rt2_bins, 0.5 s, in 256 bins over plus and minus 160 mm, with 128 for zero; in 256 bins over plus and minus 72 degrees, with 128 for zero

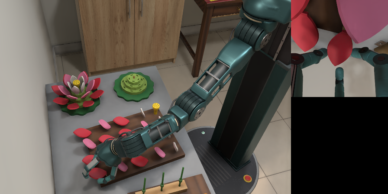R 750 -13 77, 63 -8 -78, 36 91 20, 48, tips 0 -35 152, 30 17 152, -24 14 151. Base. Camera 913 504 1057, -40 -55 -74, -83 56 3

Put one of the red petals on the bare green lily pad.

0 106 100 166 128 128 123 170 128 126 129 131 129 129 126 129 129 128 128 128
